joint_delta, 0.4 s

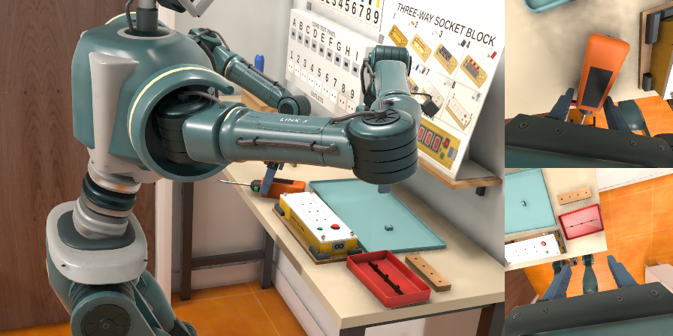R joints 103 53 -90 116 -78 96 -117, 398 -206 241, 1 0 -100, 1 -100 0, 66. L joints 79 50 -101 107 84 -86 28, 376 246 28, -22 13 -97, -50 -87 0, 54. Torso joints 391. Base. Camera -215 -1203 732, 33 86 -39, 94 -33 6

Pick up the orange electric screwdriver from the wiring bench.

L488496496492488513499500 B500500500
